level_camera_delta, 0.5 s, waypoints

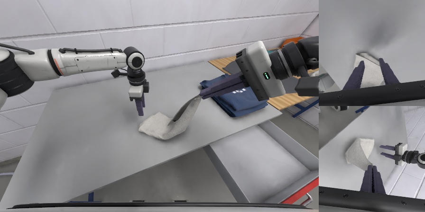R 154 240 271, -59 75 31, -65 -67 36, 3. L -90 418 353, -1 100 -3, 3 3 100, 47. Base. Head 0 48. Camera 1326, 0 74 67, 100 0 0

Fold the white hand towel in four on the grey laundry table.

R499498500497507493499 L551519527498538500500
